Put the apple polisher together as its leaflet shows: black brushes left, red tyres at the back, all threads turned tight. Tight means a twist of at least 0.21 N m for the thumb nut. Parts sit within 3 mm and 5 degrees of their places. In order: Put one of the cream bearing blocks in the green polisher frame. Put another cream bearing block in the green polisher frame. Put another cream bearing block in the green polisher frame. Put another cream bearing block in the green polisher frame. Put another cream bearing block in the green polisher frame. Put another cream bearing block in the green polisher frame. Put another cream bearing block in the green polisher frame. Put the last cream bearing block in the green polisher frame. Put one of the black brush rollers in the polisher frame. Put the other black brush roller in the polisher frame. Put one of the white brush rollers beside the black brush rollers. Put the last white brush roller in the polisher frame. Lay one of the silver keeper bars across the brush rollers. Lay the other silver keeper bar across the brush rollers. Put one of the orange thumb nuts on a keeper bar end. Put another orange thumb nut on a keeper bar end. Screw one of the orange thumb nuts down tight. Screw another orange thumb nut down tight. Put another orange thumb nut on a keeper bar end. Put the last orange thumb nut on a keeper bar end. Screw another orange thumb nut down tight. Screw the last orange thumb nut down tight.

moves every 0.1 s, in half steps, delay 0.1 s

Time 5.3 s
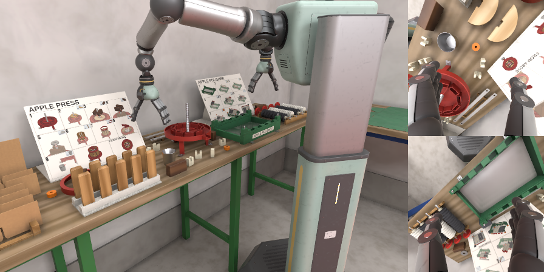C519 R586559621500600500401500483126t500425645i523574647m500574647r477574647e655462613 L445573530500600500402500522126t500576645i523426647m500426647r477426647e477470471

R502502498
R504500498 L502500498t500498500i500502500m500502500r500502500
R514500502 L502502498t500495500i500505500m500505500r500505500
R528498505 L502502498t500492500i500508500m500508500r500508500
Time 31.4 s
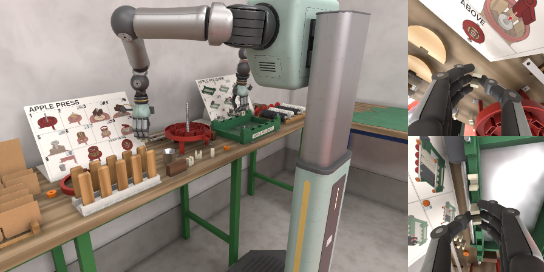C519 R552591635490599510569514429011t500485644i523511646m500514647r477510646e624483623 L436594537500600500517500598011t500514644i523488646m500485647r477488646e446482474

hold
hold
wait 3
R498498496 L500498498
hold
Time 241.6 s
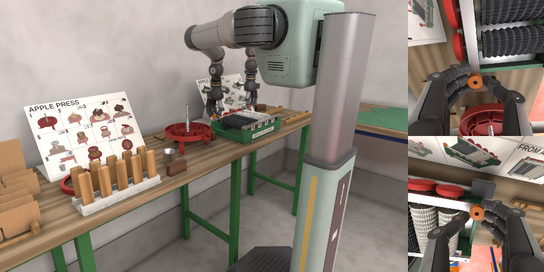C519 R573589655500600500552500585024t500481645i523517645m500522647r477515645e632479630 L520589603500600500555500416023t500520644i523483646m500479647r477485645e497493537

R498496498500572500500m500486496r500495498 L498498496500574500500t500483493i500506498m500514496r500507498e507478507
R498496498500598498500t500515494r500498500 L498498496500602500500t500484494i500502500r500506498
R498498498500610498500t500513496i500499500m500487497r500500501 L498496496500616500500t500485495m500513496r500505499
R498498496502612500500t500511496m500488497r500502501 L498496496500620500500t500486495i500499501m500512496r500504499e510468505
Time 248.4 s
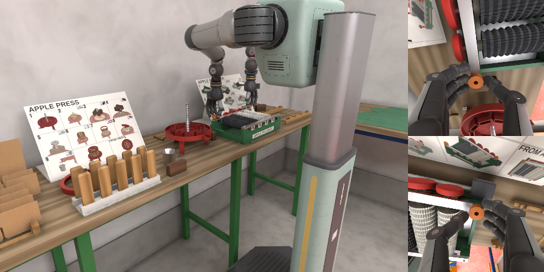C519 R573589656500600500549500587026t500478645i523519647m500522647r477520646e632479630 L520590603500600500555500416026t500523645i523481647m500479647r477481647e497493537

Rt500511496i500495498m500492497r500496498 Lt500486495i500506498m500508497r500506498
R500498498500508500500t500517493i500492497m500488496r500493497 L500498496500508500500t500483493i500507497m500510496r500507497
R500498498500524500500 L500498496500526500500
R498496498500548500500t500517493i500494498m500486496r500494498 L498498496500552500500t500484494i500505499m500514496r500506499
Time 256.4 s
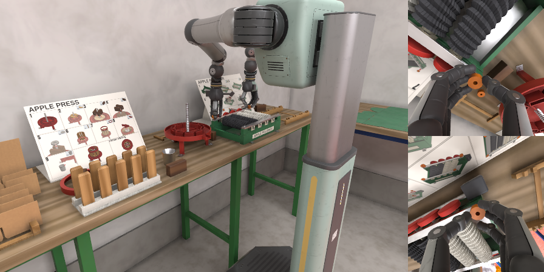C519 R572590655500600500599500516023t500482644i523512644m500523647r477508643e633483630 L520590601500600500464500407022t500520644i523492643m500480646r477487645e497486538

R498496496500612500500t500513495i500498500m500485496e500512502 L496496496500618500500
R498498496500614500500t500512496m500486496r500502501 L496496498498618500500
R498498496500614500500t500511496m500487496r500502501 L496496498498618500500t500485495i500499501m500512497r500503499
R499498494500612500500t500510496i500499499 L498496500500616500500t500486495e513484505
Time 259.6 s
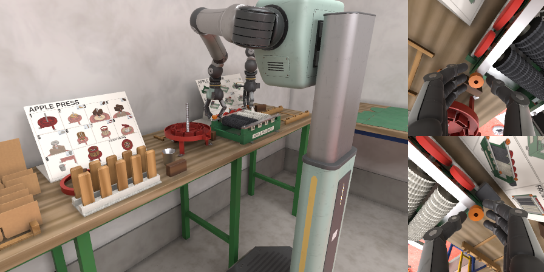C519 R573590656500600499486500599037t500473645i523523646m500527647r477523646e637495629 L519590603500600500598500481035t500528645i523476647m500475647r477475646e503478540

R498496500500416500500r500502500 L496498496500414500500
R498496502500394500500 L494500495502392500500
R498498500500388500500m500499500e488486503 L497500494502386500500
R498498500500388500500 L499498494502384500500
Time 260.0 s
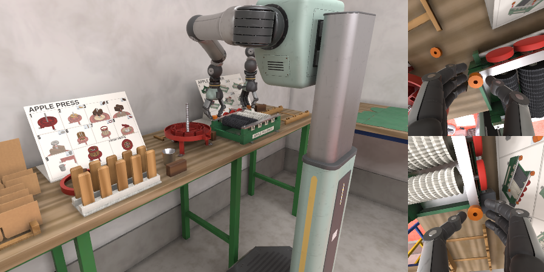C519 R573590657500600499425500566036t500473645i523525647m500526647r477525646e636493630 L518590603500600500586500552035t500527645i523474646m500475646r477475646e498486538

R496496498500388500500 L499498494502384500500
R496498498500388502500 L499500492500384500500
R496498498500386502500e485482504 L499500490500382500500
R496498496500388500500 L501498492502384500500e498518500
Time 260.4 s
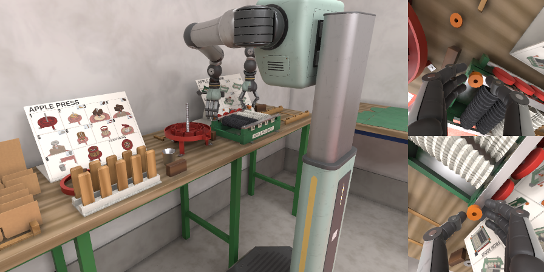C519 R572590657500600499401500487035t500473645i523525647m500526647r477525646e634490630 L518590602500600500515500599035t500527645i523474646m500475646r477475646e496493537

R494496495500390500500 L501498492502388500500e500508502
R497498494500388500500 L503498492502388500500e502504502
R499498494500390500500 L503498494502388500500e504498502
R499498492500392500500 L505498494500388500500e508498503
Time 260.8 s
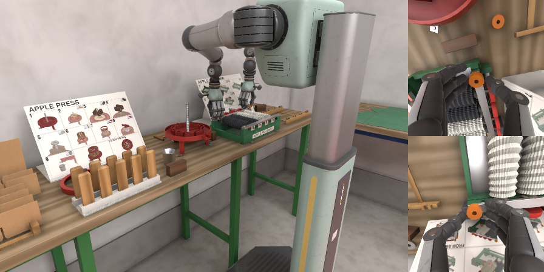C519 R571590657500600500434500425035t500473645i523525647m500526647r477525646e633487630 L518590602500600500446500584035t500527645i523474646m500475646r477475646e495494536

R499498492500392502500 L505498494500388500500e508502503
R501496494500390502500 L505498494502388500500e504502502
R501496494500390500500 L504498496502386500500e506498503
R501496492500388500500 L504498496502384500500e508498505
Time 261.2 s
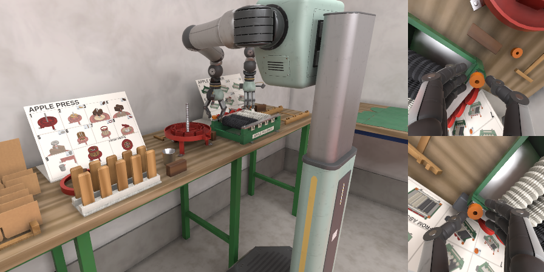C519 R571590656500600500518500402035t500473645i523525647m500526647r477525646e631483630 L519590601500600500400500505035t500527645i523474646m500475646r477475646e495493536

R501498492500386500500 L504498498500384500500e512498503
R503498494500388500500e496500500 L502498498500384500500e513496507
R505498494500388502500 L502498500502384500500e509498507
R506498497500386502500e502502500 L502498500502382500500e508498505
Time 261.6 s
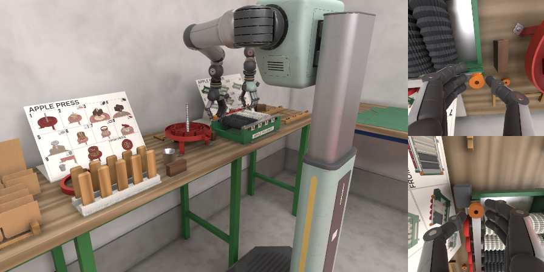C519 R571590655500600499580500440035t500473645i523525647m500526647r477525646e631481630 L520590601500600500424500435035t500527645i523474646m500475646r477475646e496492537

R504496496500388500500e500504500 L502498500502384500500e510502505
R504498496500386500500 L500496500502382500500e508504505
R504498498500384500500e498504500 L500498500502382500500e510498503
R502496498500392500500t500502500i500498500m500498500r500498500 L500498500502390500500t500498500i500502500m500501500r500502500
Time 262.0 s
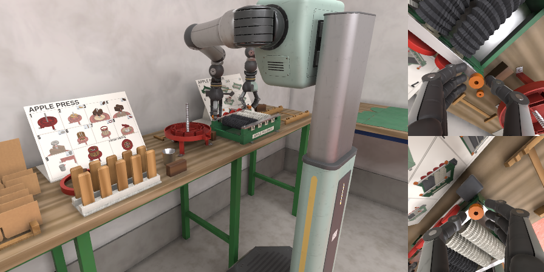C519 R572590655500600500595500530035t500473645i523525647m500526647r477525646e632481630 L520590602500600500511500401035t500527645i523474646m500475646r477475646e497492537

R504498498500418500500t500505500i500495500m500495500r500496500 L500498500500416500500t500495500i500505500m500504500r500505500
R502498498500446502500m500495500r500496500 L498500498500444500500
R500498496500474502500t500505500i500495500m500495500r500496500 L498498498500472500500t500495500i500505500m500504500r500505500
R500498496500492500500t500505500i500496500m500499500r500496500 L500498496t500495500i500505500m500504500r500505500
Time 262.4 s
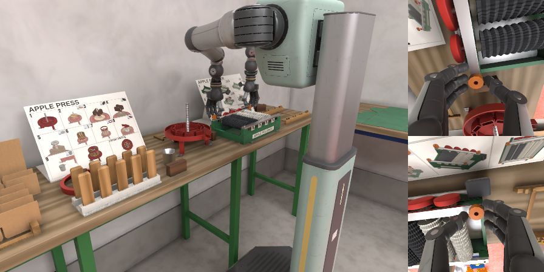C519 R573590655500600499574501567028t500477645i523521647m500522647r477522646e632481630 L520590603500600500553500415028t500524645i523479646m500478646r477479646e497495537

Rt500501500i500499500m500499500r500501500 Lt500501500m500504500
Rt500507497i500497499m500495498r500498499 L500498496t500496499i500501500m500502500r500501500
R500498498500504500500t500513495i500494498m500491497r500495498 L500498496502504500500t500488496i500504498m500506498r500504498
R500498496500518500500t500516493i500493497m500489496r500492497 L500498496502518500500t500480492i500508497m500510497r500508497
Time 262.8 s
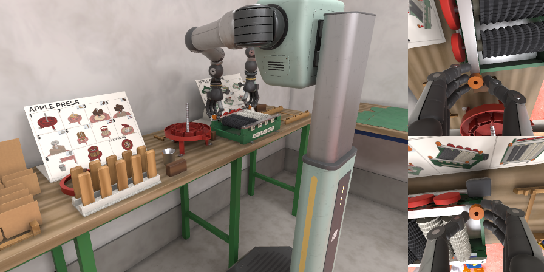C519 R573590655500600499573500568025t500479644i523517646m500522647r477519646e632480630 L520590603500600500554500416026t500522645i523482646m500479647r477482646e497495537

R498496496502538500500m500489497 L500498496500538500500t500479491i500508497m500512496r500508497
R498496498502574500500t500517493i500495498m500486496r500495499 L498498496500574500500t500480491i500506498m500514495r500507498e507474507
R498496498500604500500 L498496496500604500500
R498496498500618500500t500518493i500494498m500484495r500497500 L496496496500620500500t500479491i500504499m500516495r500509497
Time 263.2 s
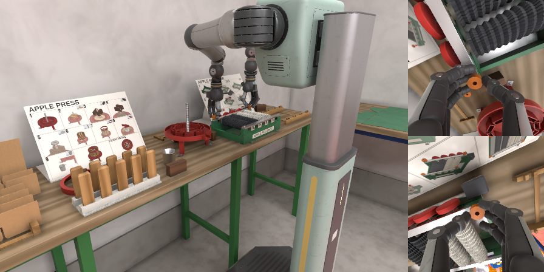C519 R572590655500600500594500534023t500482644i523514645m500522647r477512644e633482630 L520590602500600500517500402022t500519644i523490643m500479646r477486645e497492537

R498496498500620498500t500520492i500493498m500482495r500497499 L496496496498622500500
R498496498500620498500t500520491m500482494r500497499e494514501 L496496498500622500500r500508498
R498498498500622500500t500521491i500492498m500481494r500497499 L496496498500622500500e515462508
R498498496500622500500i500492497 L496496498500622500500
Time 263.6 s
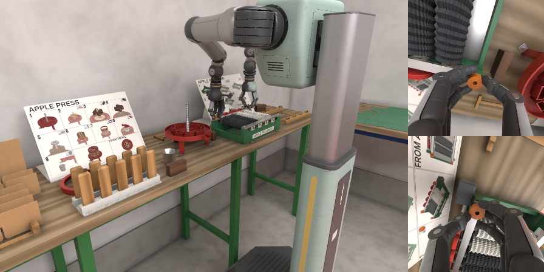C519 R571590656500600500586500448022t500482644i523513645m500522647r477509643e633486630 L520591601500600500434500425022t500519644i523494642m500479646r477487645e497486538

R498498496500618500500 L498496500500620500500
R498498496500616500500 L498496500500618500500
R498498496500616500500 L500496500500618500500
R498496496500614500500e494510501 L500496500498616500500e512494505
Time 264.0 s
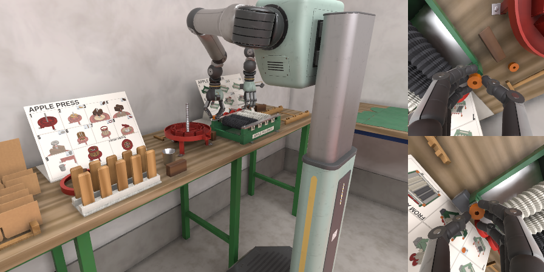C519 R571590657500600500514500401022t500482644i523512645m500521647r477507642e634489630 L518591601500600500400500502022t500519644i523494642m500479647r477487645e500478539

R498496496500610500500 L502496500498614500500e508510505
R499498494500588500500 L502496500500614498500e500520502
R497496494500562500500 L504496500500608498500e492526499
R497496492500546500500 L504498498500584500500e500524502
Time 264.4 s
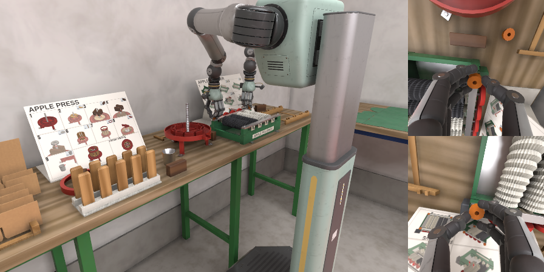C519 R572590657500600500446500416022t500482644i523512645m500521647r477507642e634491630 L517591602500600500434500576022t500519644i523494642m500479647r477487645e500478539

R497496492500538500500 L504496496500556500500e504516502
R497498494500538500500 L506496497500544500500m500517494r500507497e502518502
R497496494500538500500 L507496495500540500500
R495496493500536502500 L505498494500538500500e506514503
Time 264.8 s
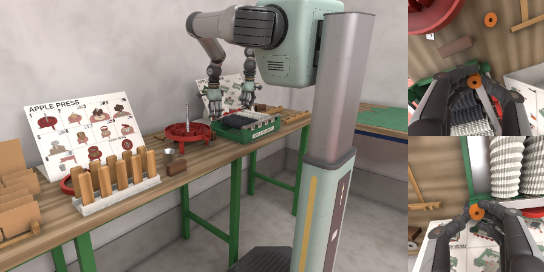C519 R572590658501600500423500436022t500481644i523512645m500521647r477507642e635492630 L517590602500600500471500596022t500518644i523494642m500479647r477487645e498481538

R495496493500536502500 L505498494500538500500
R495496493500538500500 L505496494500540498500e502506502
R495496493500536500500 L505496494500540500500e508510503
R495496493500528500500 L503498492500530500500
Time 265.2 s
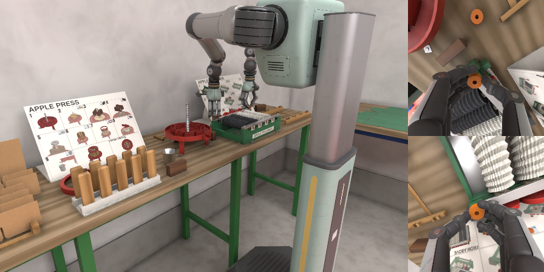C519 R572590658501600499407500462022t500481644i523512645m500521647r477507642e635493630 L517591603500600500501500600022t500518644i523494642m500479647r477487645e498483538

R495496493502518502500 L503498492500520500500
R493496493502512502500 L503496492498516500500e508508505
R493496493500512502500 L503496492498514500500
R493496493500512500500 L503498492500514498500
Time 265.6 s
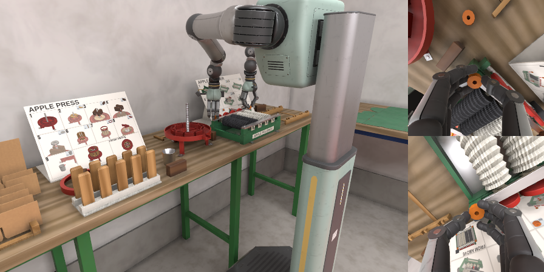C519 R573590658500600500404500472022t500481644i523512645m500521647r477507642e636494630 L517591603499600500512500599022t500518644i523494642m500479647r477487645e498483538

R493496493500512500500 L503498492500514498500
R493496493500512500500 L503496492500516500500
R493496493500514502500 L503496492500516500500
R493496493500514502500 L503498492500514500500m500518493
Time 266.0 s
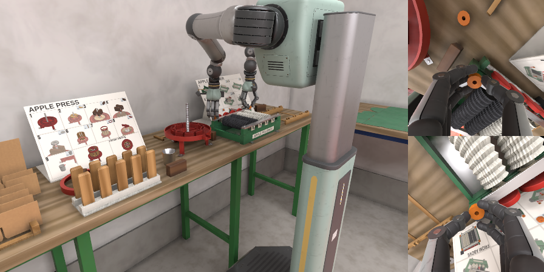C519 R573590658501600500402501481022t500481644i523512644m500521647r477507642e635494630 L518590603500600500521500598022t500518644i523494642m500479647r477487645e499483538

R493496493500512502500 L503498492500514500500
R493496493500512500500 L503496492500516500500
R493496493500514500500 L501496492498516500500e506508505
R493496493502512500500 L501498492498514500500
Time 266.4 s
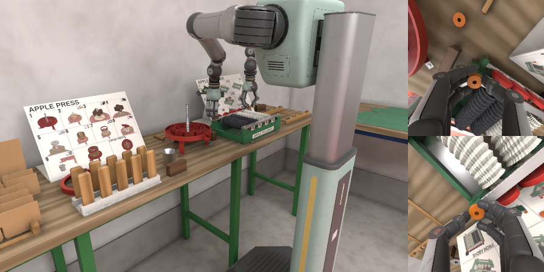C519 R573590658501600499400501491022t500481644i523511644m500521647r477507642e636494629 L518590603499600500530500595022t500518644i523494642m500479647r477488645e499482539

R493496493502512502500t500522490i500495498 L501498492500514500500
R492496495500512502500 L501496492500514500500
R492496495500514500500 L501498492500514500500
R492496495500514500500 L501498492500514500500
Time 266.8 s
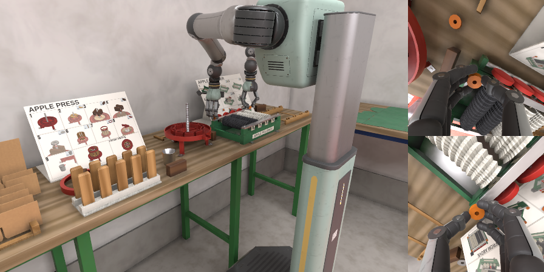C519 R573590657500600500400500500023t500481644i523511644m500522647r477507642e636495629 L518590603499600500538500592022t500518644i523494642m500479647r477488645e499483539

R492496495500514502500 L501496492500516498500
R492496495500522502500 L501498492498524498500e508506503
R492496495502532500500e492494501 L501498492498534500500e506510505
R493496493502536500500e485488504 L501496492500538500500e502510500
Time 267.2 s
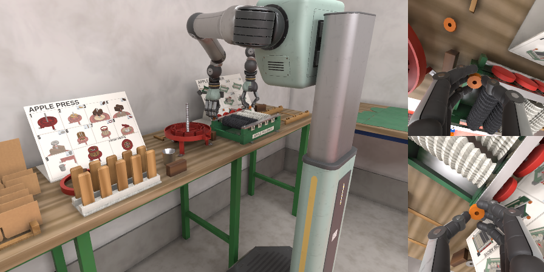C519 R573590657500600499401500514022t500482644i523510644m500522647r477507642e636495629 L518591603500600500551500586022t500518644i523494642m500479647r477488645e499482539

R498496496500500500500i500498499m500480493e494502501 L498498496500500500500t500480492m500519493r500505498e510504505
hold
hold
hold
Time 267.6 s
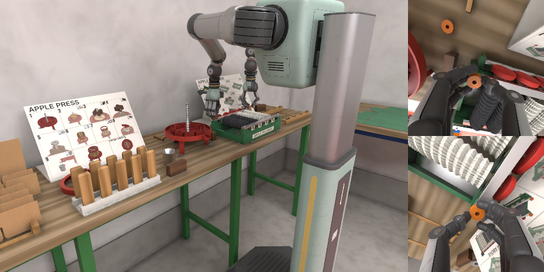C519 R573590657501600500402501518022t500482644i523510644m500522647r477507642e636495629 L518591603500600500553500585022t500518644i523494642m500478647r477487645e500483539

hold
R496496498500502500500
R498496496502514500500e492494503
R498494496502528500500
R498494498502536500500e494492501
